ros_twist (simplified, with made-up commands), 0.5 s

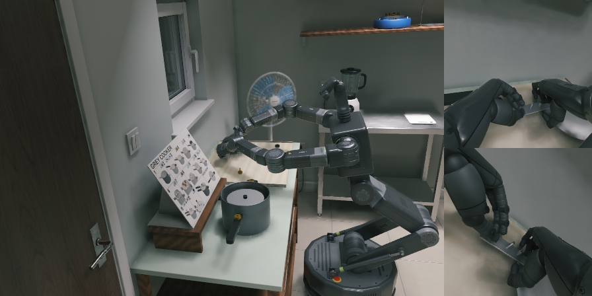R 739 -186 25, 10 0 -99, 99 0 10, 25, tips 17 19 107, 17 74 108, 6 44 75, -10 40 66, -21 39 60. L 733 -112 63, -1 -71 -71, -100 1 0, 3, tips 15 -38 124, 24 -56 125, 6 -56 125, -10 -41 66, -21 -39 60. Base. Camera 234 1818 911, 24 -89 -38, -97 -23 -7

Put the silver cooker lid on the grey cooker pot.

right_twist: {linear: {x: 0.000, y: 0.000, z: -0.024}, angular: {x: 0.00, y: 0.00, z: 0.00}}
right_gripper: {position: 0.025}
right_thumb: {thumb_x: 0.000, thumb_y: 0.000, thumb_z: 0.000}
right_index: {index_x: 0.000, index_y: 0.000, index_z: 0.000}
right_middle: {middle_x: 0.000, middle_y: 0.000, middle_z: 0.000}
right_ring: {ring_x: 0.000, ring_y: 0.000, ring_z: 0.000}
right_little: {little_x: 0.000, little_y: 0.000, little_z: 0.000}
left_twist: {linear: {x: 0.000, y: 0.000, z: -0.020}, angular: {x: 0.00, y: 0.00, z: 0.00}}
left_gripper: {position: 0.003}
left_thumb: {thumb_x: 0.000, thumb_y: 0.000, thumb_z: 0.000}
left_index: {index_x: 0.000, index_y: 0.000, index_z: 0.000}
left_middle: {middle_x: 0.000, middle_y: 0.000, middle_z: 0.000}
left_ring: {ring_x: 0.000, ring_y: 0.000, ring_z: 0.000}
left_little: {little_x: 0.000, little_y: 0.000, little_z: 0.000}
cmd_vel: {linear: {x: 0.000, y: 0.000}, angular: {z: 0.000}}
